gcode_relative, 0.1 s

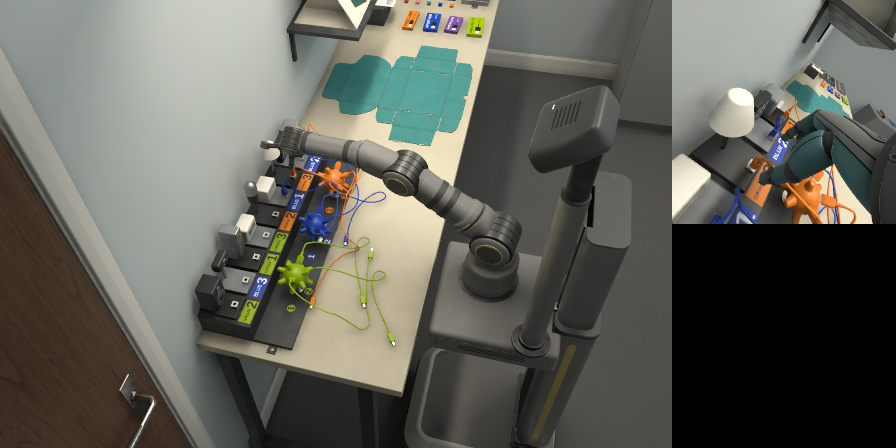R 641 -229 166, 23 -1 -97, -1 -100 0, 33, tips 12 9 106, 12 73 107, 6 36 62. Base. Camera 73 1019 1491, 22 -60 -77, -96 -27 -7

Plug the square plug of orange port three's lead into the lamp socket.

G91 G1 X0.0 Y0.0 Z0.0 A0.0 B0.0 C0.0 S59.8
M100 (thumb) 1.0 -0.8 0.0
